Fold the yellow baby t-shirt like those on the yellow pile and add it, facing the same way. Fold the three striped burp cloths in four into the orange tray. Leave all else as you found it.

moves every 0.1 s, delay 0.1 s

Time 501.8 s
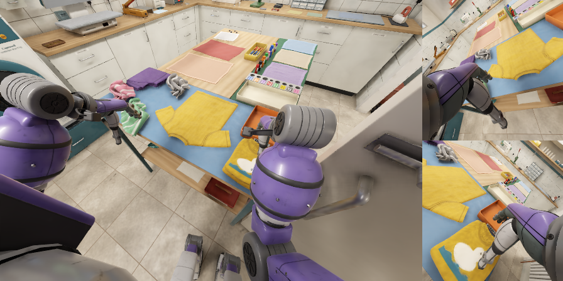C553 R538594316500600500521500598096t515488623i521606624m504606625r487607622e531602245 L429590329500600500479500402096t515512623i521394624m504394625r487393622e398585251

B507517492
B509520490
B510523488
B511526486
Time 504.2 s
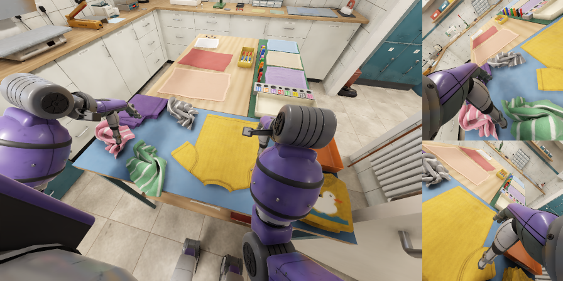C553 R539594316500600500521500598096t515488623i521606624m504606625r487607622e531602245 L430591329500600500479500402096t515512623i521394624m504394625r487393622e398585252

B506514493
B504511495
B503507496
hold
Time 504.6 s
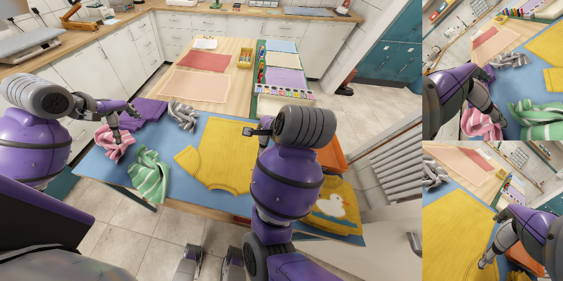C553 R539594316500600500521500598096t515488623i521606624m504606625r487607622e531602245 L429590329500600500479500402096t515512623i521394624m504394625r487393622e398585251

hold
hold
hold
hold
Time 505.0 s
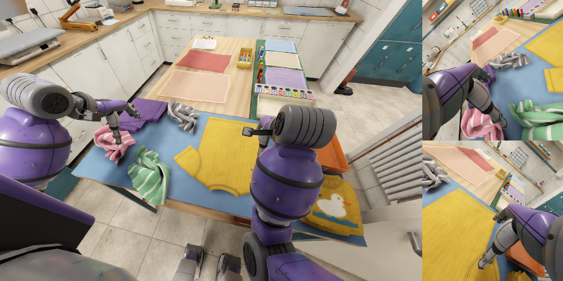C553 R538594316500600500521500598096t515488623i521606624m504606625r487607622e531602245 L429590329500600500479500402096t515512623i521394624m504394625r487393622e398585251

R502500505500493500500t500502501i500498501m500498500r500498500e513501505 L510500498500504500500t500498501i500502501m500502500r500502500
R506499510500487500500t500507501i500493501m500492500r500492500e527501510 L521499495500509500500t500493501i500507501m500508500r500508500
R510499513500484500500t500511501i500489501m500488500r500488500e533499512 L528498494500511500500t500489501i500511501m500512500r500512500
R509499514500484500500t500512500i500487500m500488500r500488500e533497512 L529498494500510500500t500488500i500513500m500512500r500512500
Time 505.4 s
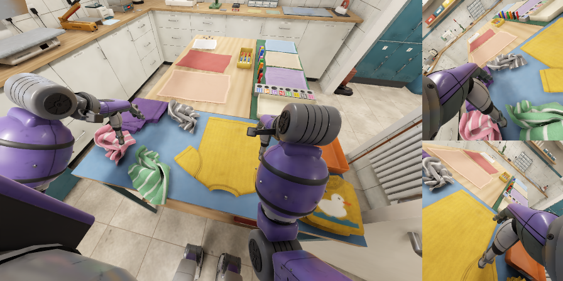C553 R540593318500600500511500599096t515491624i521603625m504604625r488604622e537602247 L434590328500600500473500404096t515509624i521397625m504397625r488396622e399585252

R509500515500484500500t500512500i500489500m500488500r500488500e533496511 L531499493500510500500t500488500i500511500m500512500r500512500
R510501517500484501500t500512500i500489500m500488500r500488500e533494511 L533499493500510500500t500488500i500511500m500512500r500512500
R511501519501484501500t500514500i500488500m500488500r500488500e534492511 L536499492500511500500t500486500i500512500m500512500r500512500
R511502519500484500500t500513500i500488500m500488500r500488500e534491511 L539499492500511499500t500487500i500512500m500512500r500512500
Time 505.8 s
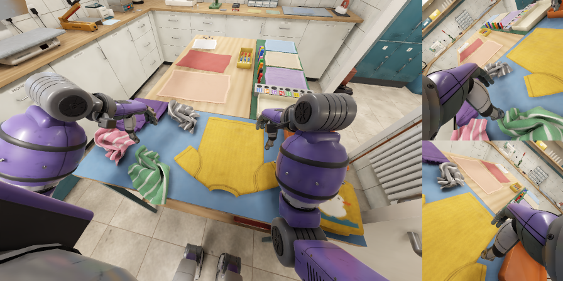C553 R544594325500600500485500599062t515508624i521585626m504586625r488585622e554599254 L449590325499600500457500410063t515492624i521415626m504415625r488414622e401586258

R511503519500484500500t500511500i500488500m500488500r500488500e533489510 L540499492500511499500t500489500i500512500m500512500r500512500
R512503521501484501500t500502500i500498500m500499500r500494500e532487510 L542499492500511499500t500498500i500502500m500501500r500506500
R512505521501484501500t501515498i500491499m500496499r500496500e530486509 L543501491500510500500t501485498i500509499m500504499r500505500
R512507521500484500500t500501500i500498500m500497500e527485510 L545502490500510500500t500499500i500502500m500503500r500502500
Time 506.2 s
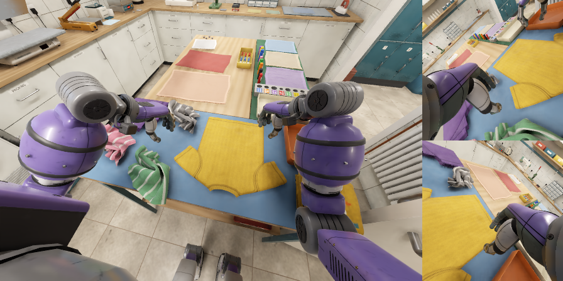C553 R548594333500600500465500593040t515519624i521574626m504575625r488574622e565595257 L464589322500600500445500416040t515481624i521426626m504426625r488426622e405587264

R511508521500484500500t500501500m500499500e520485511 L546501490500511500500t500499500m500501500
R511510521501484500500t501511497i500492498m500495499 L546502491499511499500t501489497i500508498m500505499
R510511520501484500500t500499500i500501500m500499500 L546503491499510499500t500501500i500499500m500501500
R509512519500484500500i500502500 L546503490500510500500i500498500
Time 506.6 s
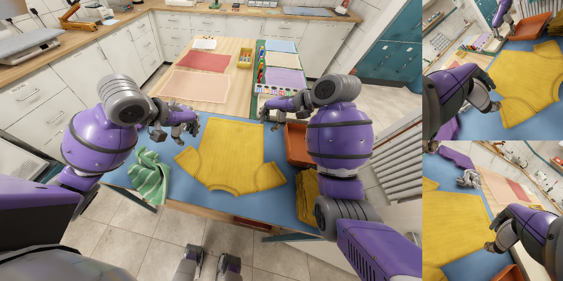C553 R553599343500600500441500581026t516528623i521567624m504571625r488572622e574588263 L485590317500600500432500427026t516471623i521433624m504429625r488428622e419590276

R508514519500484500500i500505501 L548504490500511500500i500495501
R508515517501484501500 L547505490500510499500
R506516516501484500500 L548506490500510499500
R505516514500484500500 L547506490500511499500
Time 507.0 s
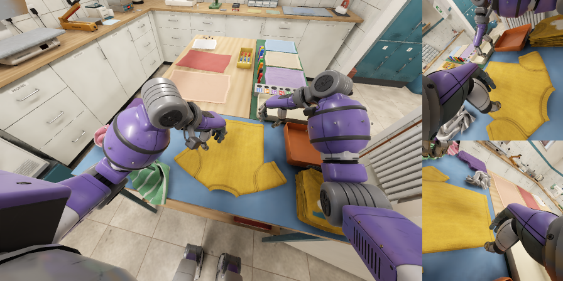C553 R557605350500600500423500564034t515522624i521571625m504572625r488572622e575581270 L505592313500600500421500438034t515478624i521429625m504429625r488428622e434592282

R504516512500484500500 L546507491500511499500e535504505
R504517511501484500500 L546509491500510499500
R503516509501486500500 L544510491500510500500
R502515508500489500500 L544510491500511500500e521491513
